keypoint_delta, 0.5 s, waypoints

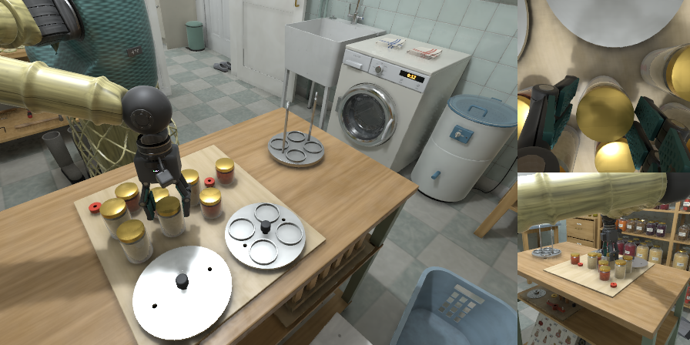R -189 478 430, 2 99 -10, -99 0 -16, 66. Base. Camera 565, 2 65 76, 100 -3 0

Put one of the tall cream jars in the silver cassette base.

R500494499481500498520500504 B500500500
